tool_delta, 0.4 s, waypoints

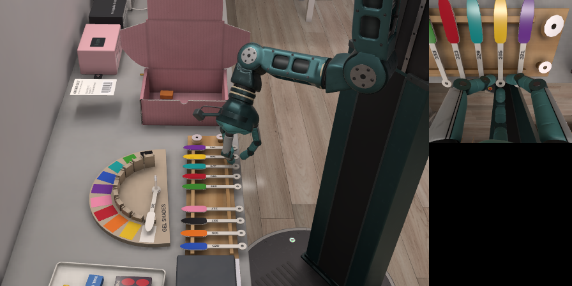R 74 867 1007, 0 100 0, 48 0 88, 23, tips 0 -19 152, 18 10 152, -17 10 152. Base. Camera 897, 2 64 77, 100 -3 0

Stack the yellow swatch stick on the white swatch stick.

R500500503500500500495t500504500i496498500m503498500 B500500500
